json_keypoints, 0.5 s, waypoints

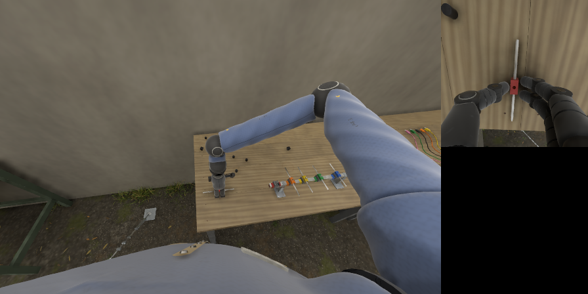R 482 76 29, 0 0 -100, -96 -28 0, 20, tips 0 -22 176, 15 21 178, -15 21 178. Base. Camera 134 9 834, 63 10 -77, 16 -99 0
{"arm": {"points": [481.8, 76.8, 149.5, 501.5, 81.9, 29.5, 462.9, 70.8, 29.4], "thumb": [0.0, -21.9, 176.3], "index": [15.2, 20.7, 178.2], "middle": [-15.2, 20.8, 178.2]}, "base": [0.0, 0.0, 0.000]}

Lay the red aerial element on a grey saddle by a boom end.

{"arm": {"points": [481.4, 76.5, 144.5, 491.7, 79.1, 24.5, 472.5, 73.5, 24.4], "thumb": [0.0, -10.2, 172.9], "index": [15.2, 10.4, 175.7], "middle": [-15.2, 10.4, 175.7]}}
